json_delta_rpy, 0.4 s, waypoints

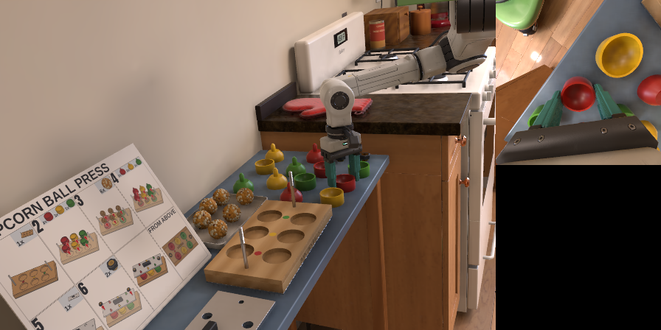R 648 -190 27, 0 0 -100, 74 67 0, 60. Base. Camera 388 1077 598, 36 -86 -36, -93 -33 -14

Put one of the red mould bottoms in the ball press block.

{"arm": {"position": {"x": 0.0, "y": 0.0, "z": 8.0}, "rotation": {"roll": -0.2, "pitch": -0.1, "yaw": -0.2}, "grip": 0.50}, "base": {"forward": -0.1, "left": -0.5, "turn_left": 0.0}}
